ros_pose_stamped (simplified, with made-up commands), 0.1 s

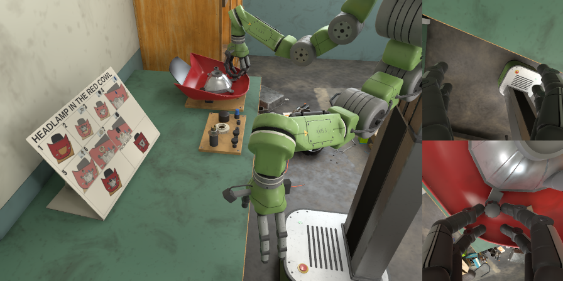R 511 -387 56, 0 0 -100, 91 -42 0, 22, tips 18 -19 147, 18 20 146, -18 19 146, -18 -19 146. L 362 506 126, 0 0 -100, 36 -93 0, 126, tips 18 74 147, 18 -74 147, -18 -74 147, -18 74 147. Base. Camera 386 979 730, 14 -78 -61, -99 -17 -2
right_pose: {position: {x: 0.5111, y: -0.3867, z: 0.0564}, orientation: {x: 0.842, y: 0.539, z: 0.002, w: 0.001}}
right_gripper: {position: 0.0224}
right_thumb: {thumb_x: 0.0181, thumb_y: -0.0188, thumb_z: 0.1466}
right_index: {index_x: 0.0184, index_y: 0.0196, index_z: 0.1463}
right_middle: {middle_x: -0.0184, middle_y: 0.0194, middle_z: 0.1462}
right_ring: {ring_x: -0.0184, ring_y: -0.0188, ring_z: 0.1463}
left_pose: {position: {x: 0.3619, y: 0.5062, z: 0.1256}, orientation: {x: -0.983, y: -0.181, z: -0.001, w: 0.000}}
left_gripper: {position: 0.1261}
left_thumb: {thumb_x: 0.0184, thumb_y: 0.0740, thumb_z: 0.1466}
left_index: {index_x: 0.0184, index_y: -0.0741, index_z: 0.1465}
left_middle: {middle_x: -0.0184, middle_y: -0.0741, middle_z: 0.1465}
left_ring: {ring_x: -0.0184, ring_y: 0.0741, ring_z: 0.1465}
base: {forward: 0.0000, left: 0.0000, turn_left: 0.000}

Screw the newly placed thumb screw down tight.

right_pose: {position: {x: 0.5110, y: -0.3869, z: 0.0566}, orientation: {x: 0.843, y: 0.539, z: 0.002, w: 0.001}}
right_gripper: {position: 0.0043}
right_thumb: {thumb_x: 0.0181, thumb_y: 0.0016, thumb_z: 0.1362}
right_index: {index_x: 0.0184, index_y: -0.0094, index_z: 0.1308}
right_middle: {middle_x: -0.0184, middle_y: -0.0093, middle_z: 0.1306}
right_ring: {ring_x: -0.0184, ring_y: 0.0099, ring_z: 0.1307}
left_pose: {position: {x: 0.3619, y: 0.5063, z: 0.1256}, orientation: {x: -0.983, y: -0.181, z: -0.001, w: 0.000}}
base: {forward: 0.0001, left: 0.0001, turn_left: 0.000}
